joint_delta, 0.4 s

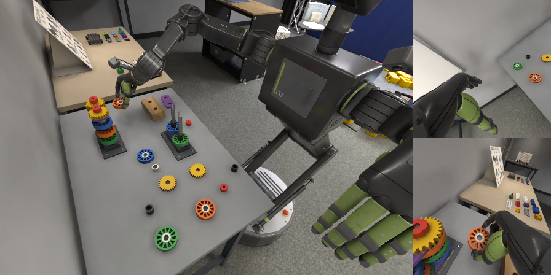R joints 109 50 -118 94 -122 84 -40, 587 -383 104, 42 3 -91, 9 -100 0, 35, tips 15 12 124, 15 80 125, 7 43 66, -9 40 59, -20 38 54. L joints 117 71 -75 112 90 -97 40, 417 325 309, 0 0 -100, -100 0 0, 96, tips 15 12 123, 21 -106 124, 4 -106 125, -13 -107 122, -28 -104 102. Torso joints 338. Base. Camera 669 310 565, -42 -57 -71, -84 53 7

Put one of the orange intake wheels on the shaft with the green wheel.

R569436541563612690629485t500509499i501491499m500500500r499500500l500500500 B500500500
